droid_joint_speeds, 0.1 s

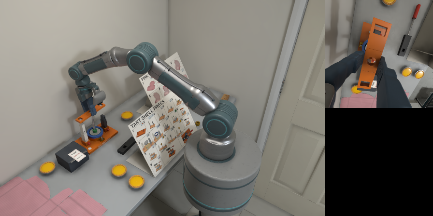R joints 7 53 64 -1 70 -77, 696 -82 199, -14 1 -99, -93 33 13, 37. Torso joints 310. Base. Camera -8 939 1119, 24 -76 -60, -96 -30 0

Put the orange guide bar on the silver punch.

[-0.08, 0.23, -0.39, -0.19, 0.42, 0.13, 1.00, 0.000, 0.000, 0.000, 0.00]
